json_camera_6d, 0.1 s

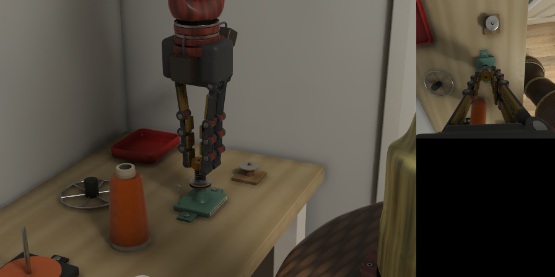R -13 26 1035, 1 93 38, 87 18 -47, 24. Base. Camera 496, -1 -93 -38
{"arm": {"position": [-0.013, 0.026, 1.035], "rotation": [0.501, -0.334, 0.799, 0.865, 0.178, -0.468], "gripper": 0.024}, "base": [0.000, 0.000, 0.000]}

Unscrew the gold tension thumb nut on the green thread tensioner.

{"arm": {"position": [-0.013, 0.026, 1.034], "rotation": [-0.029, -0.380, 0.924, 0.999, -0.024, 0.021], "gripper": 0.000}, "base": [0.000, 0.000, 0.000]}
